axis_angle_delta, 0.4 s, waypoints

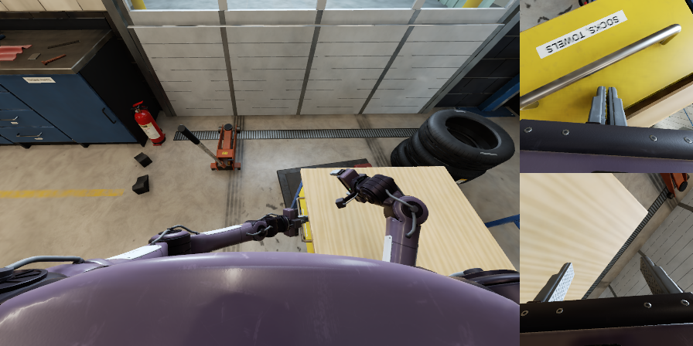R 450 -316 930, 55 1 -83, 63 65 43, 91. L 370 -212 742, 29 -85 -44, 85 2 52, 3. Base. Head 0 58. Camera 122 1 1528, 53 0 -85, 0 -100 0

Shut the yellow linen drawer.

right position: 0.0 0.0 0.0
left position: 0.0 0.0 0.0; rotation: 0.30 0.89 0.34 0.1; gripper: 0.6
base: 0.0 0.0 0.0
